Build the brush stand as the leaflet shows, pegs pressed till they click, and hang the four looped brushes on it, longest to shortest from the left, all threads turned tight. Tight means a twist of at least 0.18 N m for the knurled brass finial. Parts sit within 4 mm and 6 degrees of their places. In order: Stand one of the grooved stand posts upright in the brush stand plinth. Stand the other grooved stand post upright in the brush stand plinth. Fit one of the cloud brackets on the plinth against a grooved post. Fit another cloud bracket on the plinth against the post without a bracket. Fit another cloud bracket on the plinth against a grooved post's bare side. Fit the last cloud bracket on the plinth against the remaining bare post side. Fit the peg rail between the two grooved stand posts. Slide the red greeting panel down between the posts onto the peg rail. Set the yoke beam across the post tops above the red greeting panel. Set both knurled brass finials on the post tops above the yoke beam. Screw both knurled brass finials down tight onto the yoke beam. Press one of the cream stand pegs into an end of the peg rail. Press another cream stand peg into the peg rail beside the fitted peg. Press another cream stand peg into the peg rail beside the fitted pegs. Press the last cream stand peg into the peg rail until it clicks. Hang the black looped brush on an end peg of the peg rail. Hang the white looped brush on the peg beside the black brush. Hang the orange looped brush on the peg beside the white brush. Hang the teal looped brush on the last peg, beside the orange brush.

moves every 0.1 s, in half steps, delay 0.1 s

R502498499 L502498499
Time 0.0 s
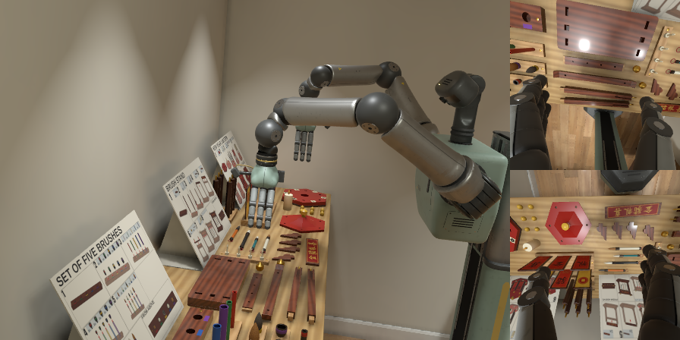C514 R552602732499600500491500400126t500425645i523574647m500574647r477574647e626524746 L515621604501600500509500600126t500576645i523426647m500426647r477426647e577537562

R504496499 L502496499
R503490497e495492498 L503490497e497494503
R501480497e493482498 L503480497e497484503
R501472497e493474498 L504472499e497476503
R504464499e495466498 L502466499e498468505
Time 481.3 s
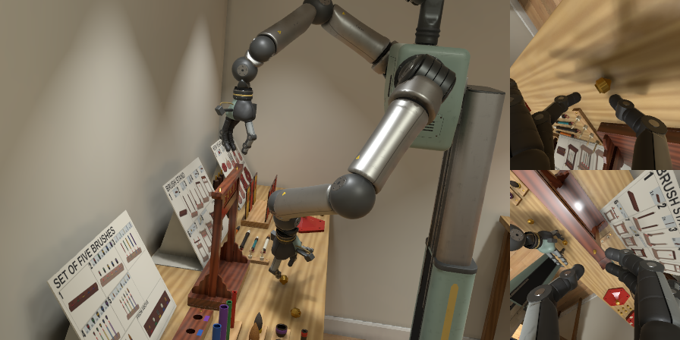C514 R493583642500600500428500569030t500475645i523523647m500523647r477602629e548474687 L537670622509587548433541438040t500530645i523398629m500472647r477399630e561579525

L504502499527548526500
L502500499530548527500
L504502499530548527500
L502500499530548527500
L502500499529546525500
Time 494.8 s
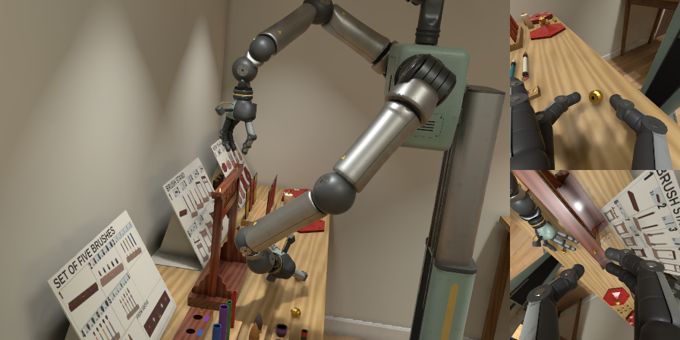C514 R493583642500600500428500569030t500475645i523523647m500523647r477602629e548474687 L545670622550543575576519439041t500531645i523401633m500472647r477398629e554583544

Rt500488504i500517503m500512503
Rt500470505i500546501m500529504 Li500496496
Rt500456501i500568488m500542501
Rt500458497i500562480m500540497
Rt500472495
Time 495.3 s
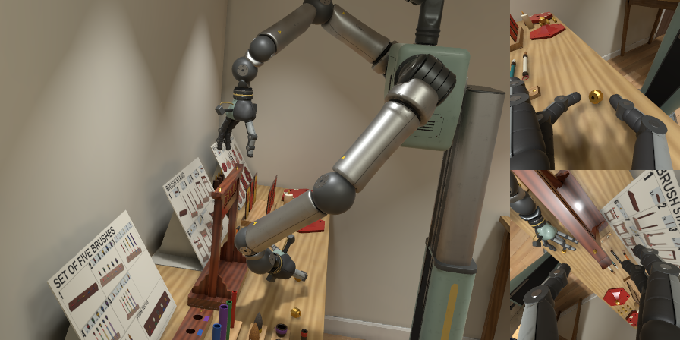C514 R493583642500600500428500569091t500446650i523574646m500555651r477602629e548474687 L545670622550543575576520439041t500530645i523402633m500472647r477398629e554583544

Rt500485496 Li500496496
Rt500493497i500507495
hold
R503488503500502500500t500501499i500502498m500498500 L507496495498504505500
R503460503499510503500t500505500m500494500 L519488478494516513500i500496496
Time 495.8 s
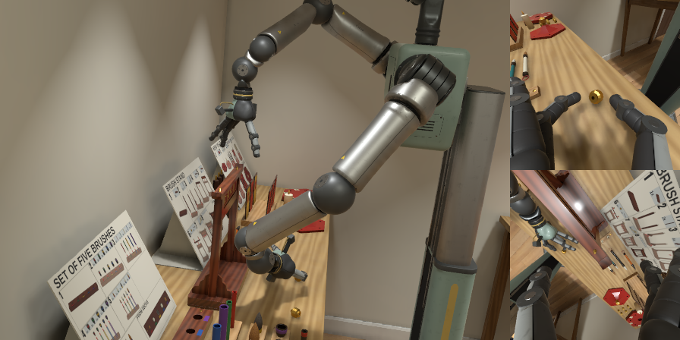C514 R493583642500600500428500569126t500426645i523602629m500573647r477602629e548474687 L545670622550543575576520438041t500530645i523402633m500472647r477398629e554583544

R504428500497520503500t500508500m500491500 L532480456492530524500
R505398502495528504500t500510500i500502498m500490500 L545470438490544536500
R509384501494536507500t500510499m500490499 L553466424487552544500
R515394501492548507500t500508499m500490499 L550468423484556542500i500496496
R523430500487558505500t500507499m500490499 L536474426485558540500e482450458
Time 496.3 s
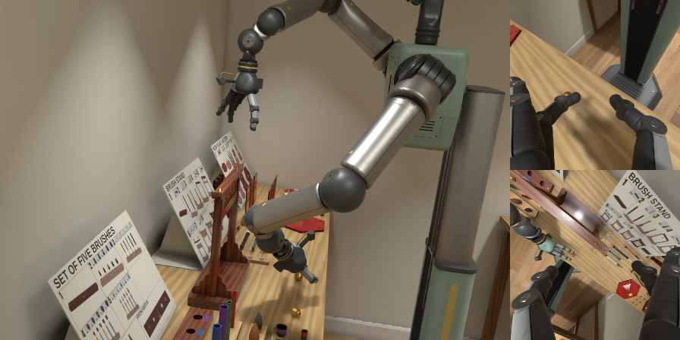C514 R494560642495600496447500585104t500437645i523599632m500559647r477602629e555464692 L555664606556565551542530414041t500530645i523402634m500472647r477398629e556576528

R532494499482564504500t500506500m500489500 L515484432486562535500e458444484
R538548498482570504500t500507500m500489500 L494496434484564532500e436442511
R542580497481570505500t500507500m500488500 L468510439484566525500i500496497e429450540
R545592494479568506500t500508500m500488500 L452520441484568521500e427458562
R548596490479570506500t500509500m500488500 L445526444482568520500e426458577
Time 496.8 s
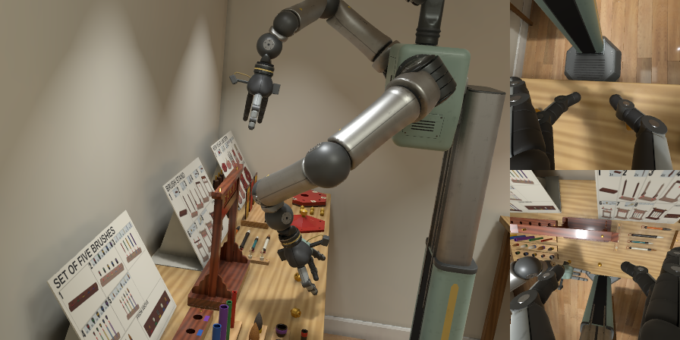C514 R503566641484598486507515599080t500446645i523599632m500543646r477602629e556468708 L554664587551586508478522405041t500530645i523402633m500472647r477398629e545562525

R550592492478570504500t500509500m500488500 L448524447483562517500i500496496e443470575
R551594489475568503500t500509500m500490500 L456518457486552514500
R550594490473566502500t500509500m500495500 L472514470489536511500i500496497
R546594491470566499500t500509500m500496500e477582519 L487506488
R544594492467564498500t500510500e480586516 L497500499
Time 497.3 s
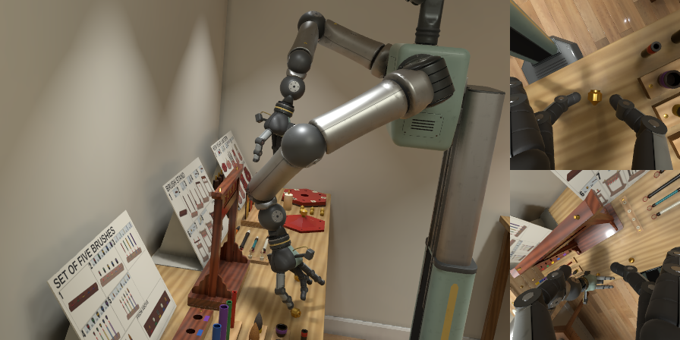C514 R515593638471593478563536569055t500457645i523599632m500530646r477602629e548487717 L543670574536590477436506423041t500530645i523400631m500472647r477398629e533556540

R547594493467564498500t500511500 Li500499499
R548594492464564496500t500501500m500497500
R548596490463564497500t500504499i500501499m500492498r500497503
R546598491463564497500t500502500i500503497m500501500r500500499
R545594489462560495500t500501500m500501500e521628526
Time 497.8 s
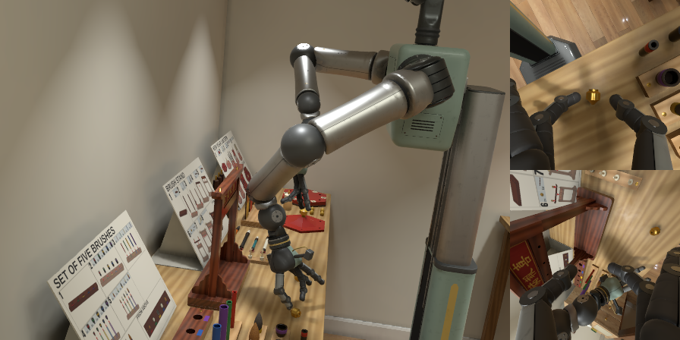C514 R527619635458586470588546508041t500466645i523599633m500524646r477602630e545515722 L542670574536590477436505423041t500530645i523398629m500472647r477398629e533556540

R546594491459558492500t500504500i500503497m500498500r500500499e536622533
R541586491459552492500t500502500i500504496m500502501r500502498e556624541
R540582491459548492500m500499500e574630543
R538584494458548490500t500502500i500502498m500503501r500502498e586630529
R537586495456548491500r500503498e597630514
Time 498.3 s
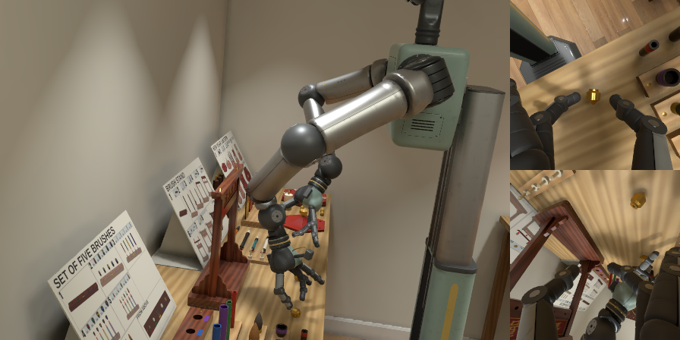C514 R539644632449578464580529448040t500468645i523598633m500526646r477599633e556550730 L542670575536590477436505423041t500530645i523398629m500472647r477398629e533556540

R537588495455550494500e602624498
R540594493452552492500i500502498r500504496e606618479
R536582493457546495500r500503497e600596475
R528562494469534497500i500503497e576568475
R514534497480520499500i500504496
